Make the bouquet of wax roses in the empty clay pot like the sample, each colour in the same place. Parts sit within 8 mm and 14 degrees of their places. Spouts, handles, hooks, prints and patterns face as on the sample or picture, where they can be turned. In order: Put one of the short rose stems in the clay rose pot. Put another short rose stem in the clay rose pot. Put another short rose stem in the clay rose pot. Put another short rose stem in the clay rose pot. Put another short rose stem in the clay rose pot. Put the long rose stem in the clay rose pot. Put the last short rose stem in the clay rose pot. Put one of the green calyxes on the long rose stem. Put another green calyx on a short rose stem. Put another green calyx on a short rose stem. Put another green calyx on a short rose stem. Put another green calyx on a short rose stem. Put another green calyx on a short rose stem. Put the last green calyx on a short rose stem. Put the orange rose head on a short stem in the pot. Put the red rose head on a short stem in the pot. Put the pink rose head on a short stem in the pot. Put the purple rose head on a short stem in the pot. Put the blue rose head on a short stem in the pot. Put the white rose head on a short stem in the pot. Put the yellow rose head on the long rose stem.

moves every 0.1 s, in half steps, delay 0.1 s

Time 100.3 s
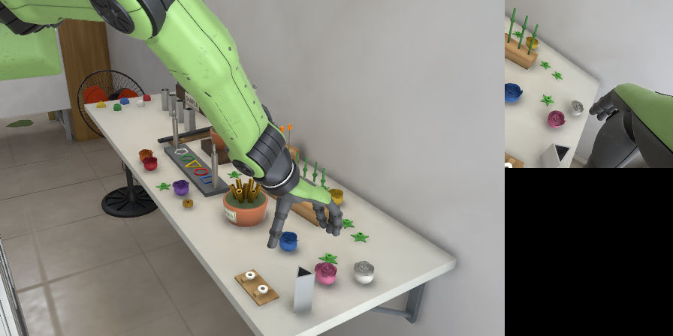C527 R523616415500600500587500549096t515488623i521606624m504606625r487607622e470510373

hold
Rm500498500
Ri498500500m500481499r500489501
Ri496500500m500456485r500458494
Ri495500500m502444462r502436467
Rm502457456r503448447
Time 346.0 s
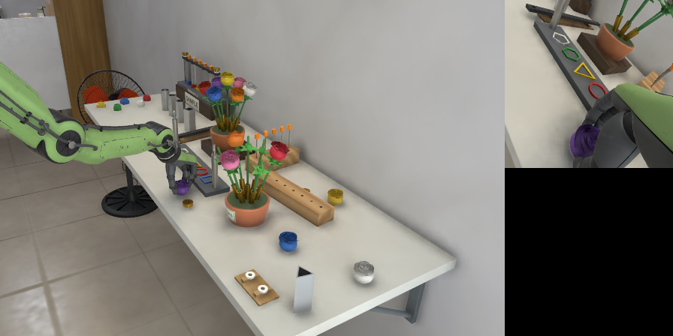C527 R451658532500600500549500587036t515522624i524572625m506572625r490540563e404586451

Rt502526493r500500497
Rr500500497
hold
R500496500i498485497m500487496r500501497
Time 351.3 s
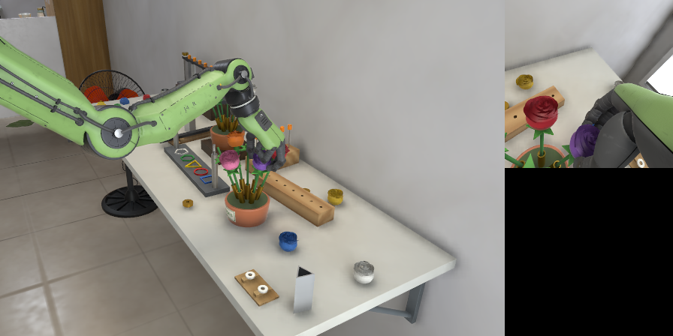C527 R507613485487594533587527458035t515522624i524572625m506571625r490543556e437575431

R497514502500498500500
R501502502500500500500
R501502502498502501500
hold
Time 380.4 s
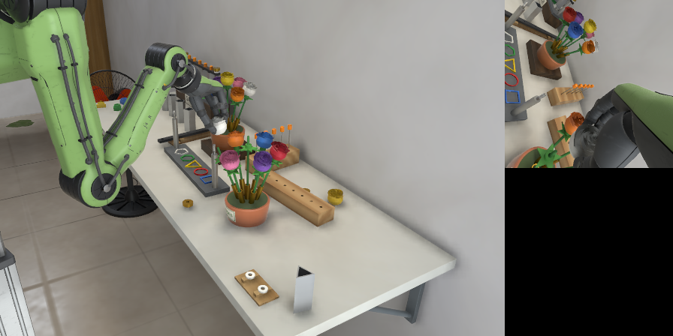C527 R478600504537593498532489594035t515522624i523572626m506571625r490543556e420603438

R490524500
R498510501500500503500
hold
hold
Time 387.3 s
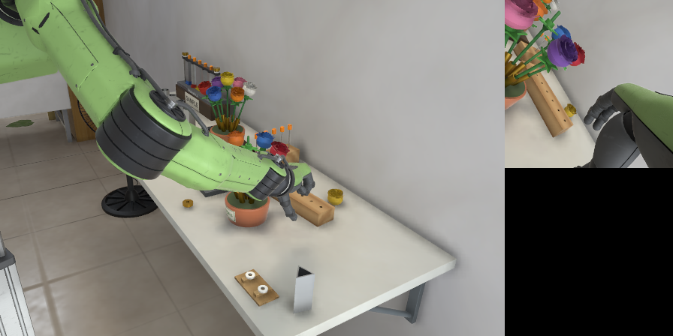C527 R526627456529592528535463586060t515509624i524584626m506584625r490540566e467553376

R480492422511484550500
R487478444506486541500
R493476465502490529500
R498484484499494516500
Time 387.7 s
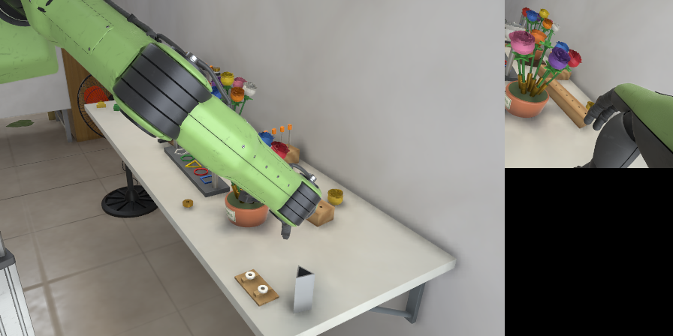C527 R522625440493593535537469588060t515509624i524584626m506584625r490540566e475537376

hold
hold
R498500501
hold
hold
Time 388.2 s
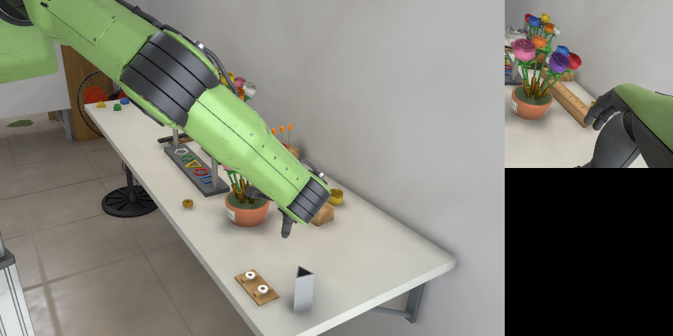C527 R521624440491593535537471588060t515509624i524584626m506584625r490540566e475536377

B503500503
B510500513
B520501529
R503500508 B531501546
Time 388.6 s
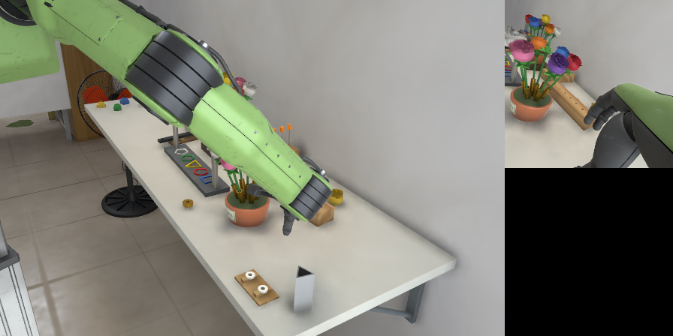C527 R523624444490593535535470589060t515509624i524584626m506584625r490540566e477536379

B541502558
R503502510 B548503567
R501500507 B553504574
B555504577
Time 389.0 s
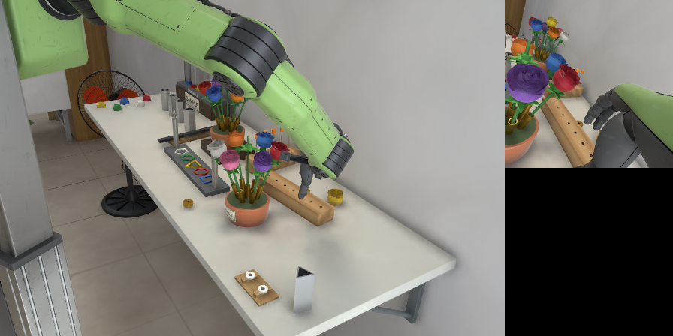C527 R533625485484593533519470593060t515509624i524584626m506584625r490540566e497536408

R497498502 B555505576
B553504573
B549504565
B543503556
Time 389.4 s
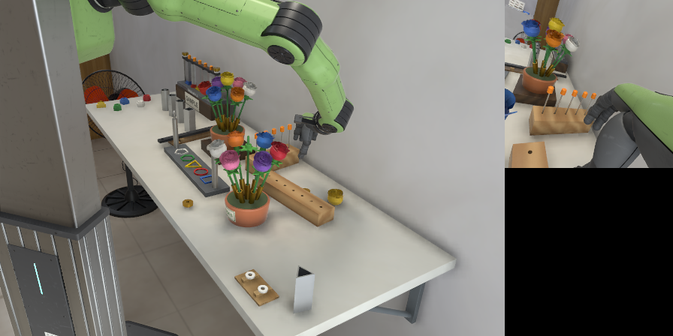C527 R535625544477593528496471596060t515509624i524584626m506584625r490540566e520536467

R496498495502500499500 B534503545
R498498494 B524502530
B513501515
R501498492 B503501506
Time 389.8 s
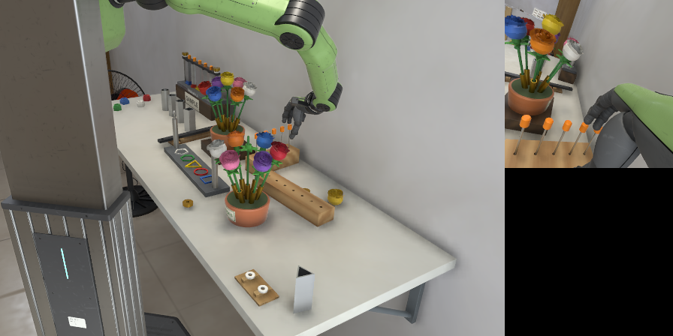C527 R531625569474593525486471595060t515509624i524584626m506584625r490540566e524536489

B499501514
B499501525
B500501525
hold
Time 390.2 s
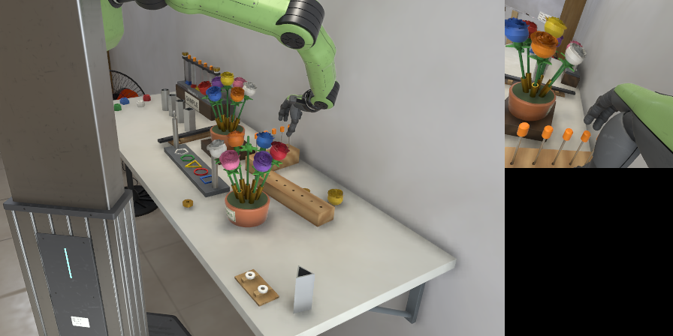C527 R528624575473593525481470594060t515509624i524584626m506584625r490540566e525537496

hold
hold
hold
R500500497
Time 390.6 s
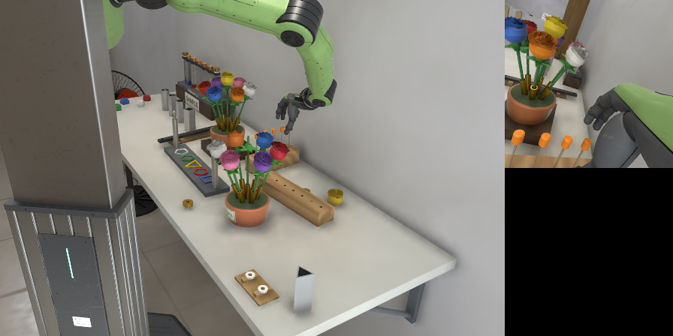C527 R528624575473593524481470593060t515509624i524584626m506584625r490540566e525536497

hold
hold
hold
hold
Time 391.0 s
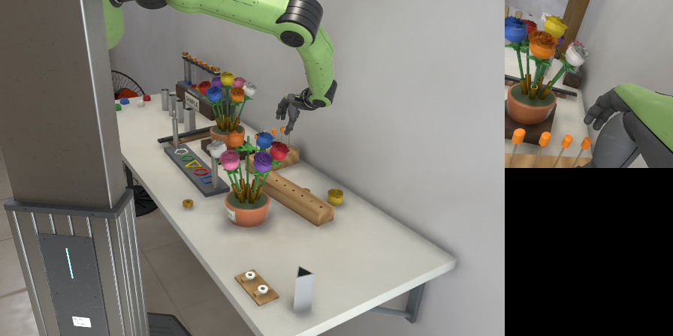C527 R528625575473593524481470594060t515509624i524584626m506584625r490540566e525537497

R508502481503496500500 B500500500
R516506462506492501500
R526518439510492500500
R537528420512496496500
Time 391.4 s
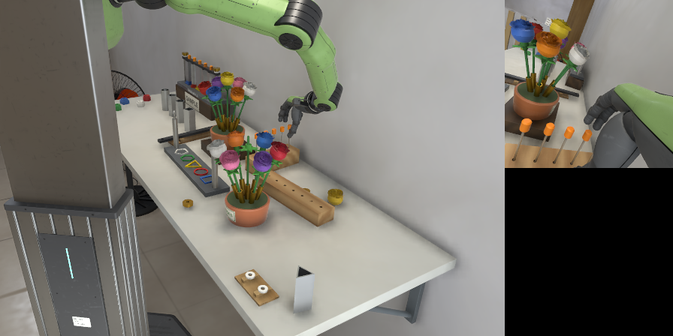C527 R531626568472592527477466591060t515509624i524584626m506584625r490540566e524539494

R546542413504506489500
R553552415494514482500
R558554415484518479500
R561548412478518479500
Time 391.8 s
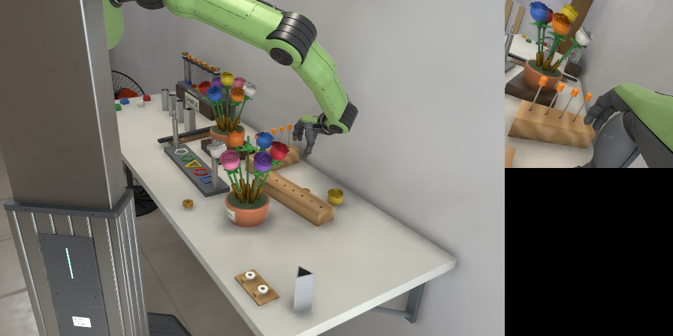C527 R541635552482594528480469593060t515509624i524584626m506584625r490540566e520544489

R560536405475514481500
R557522405475508481500
R554504410476502486500
R546490419477500490500
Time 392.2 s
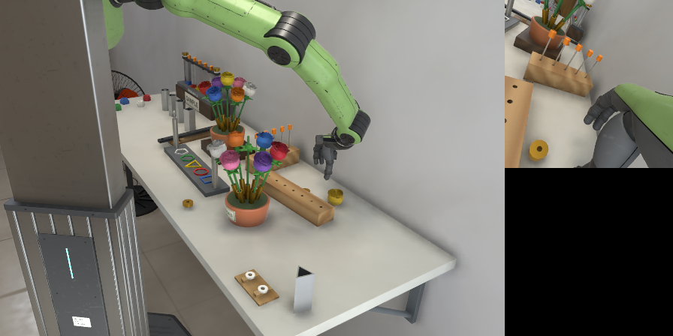C527 R556642528498599510485490598060t515509624i524584626m506584625r490540566e520543485

R534484440484498495500
R522484460489496499500
R510488480493496501500
hold
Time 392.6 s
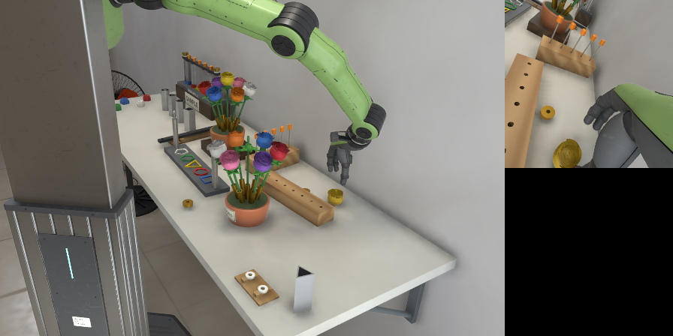C527 R562639519500600501483499598060t515509624i524584626m506584625r490540566e521540486

hold
hold
R499508506500508500500
R499518508500516500500
R499526508500526500500
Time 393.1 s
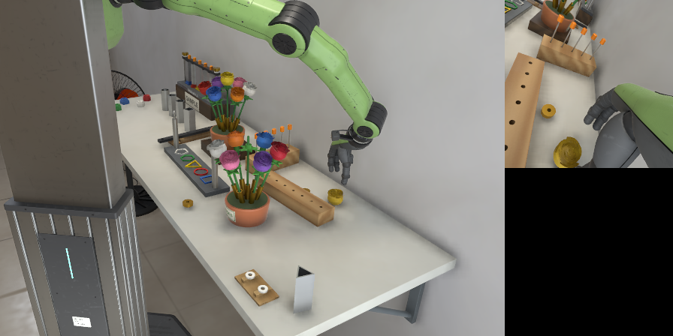C527 R562640519500600500486500599060t515509624i524584626m506584625r490540566e521540485

R500532510500532500500
R499536508500536500500
R499538506499538498500
R500540503499538498500
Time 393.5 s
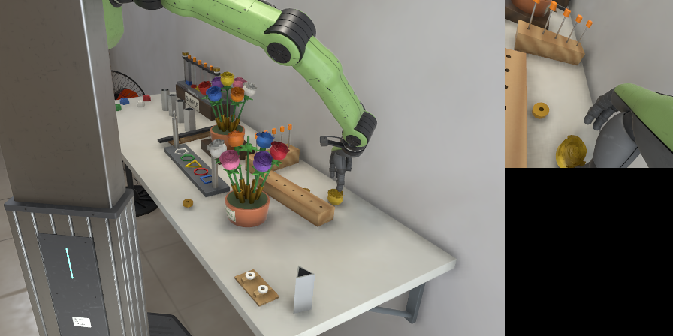C527 R562647521500600500510500599060t515509624i524584626m506584625r490540566e518545482

R501538502500538500500
R500534500500536500500
R500528500500530500500t500503500i500497500m500497500
R500522500500522500500t500507500
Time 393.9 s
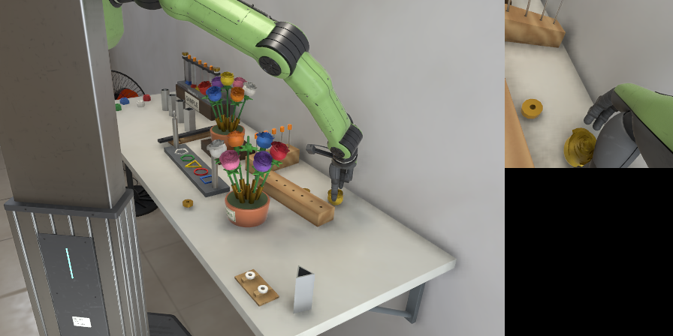C527 R562655521500600500537500593060t515509624i524584626m506584625r490540566e514550480

R500516503500516500500t500503500
R500508500500508500500t500508500i500497500m500497500
R500502500t500498500i500499500m500499500
Rt500498500i500501500m500501500
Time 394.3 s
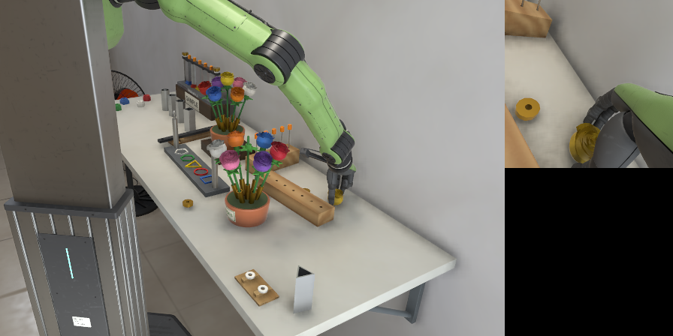C527 R562658521500600500546500589050t515516624i524580626m506580625r490540566e513552479

R500500500500500500500t500502500i500496500m500496500
R500500500i500495500m500495500
hold
Rt500504500i500495500m500495500
Rt500504500i500495500m500495500
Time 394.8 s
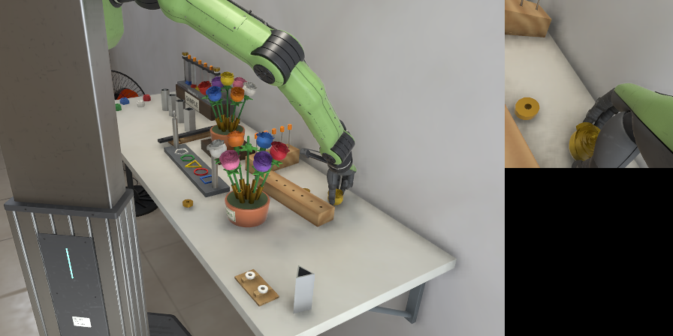C527 R562658521500600500546500589044t515517624i524576626m506576625r490540566e513552479

Ri500495500m500495500
Rt500499500i500499500m500499500
Rt500511499i499495499m500496499r500500499
Rt501522495i499490498m500492497r500500497
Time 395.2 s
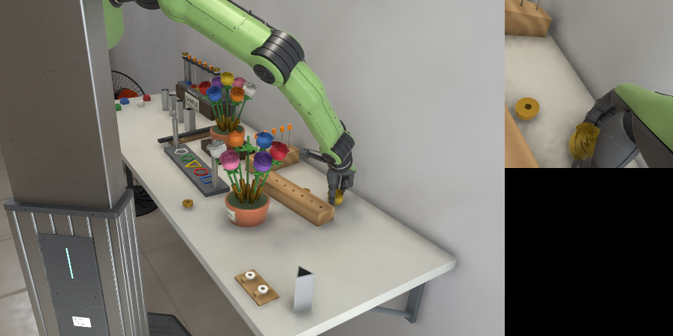C527 R562658521500600500546500589039t515518624i524573626m506572625r490540566e513552479

Rt502530491i499486496m500487495
Rt503527492r500500497
Rt503527492i498484496m500485495r500500497
Rm499485495
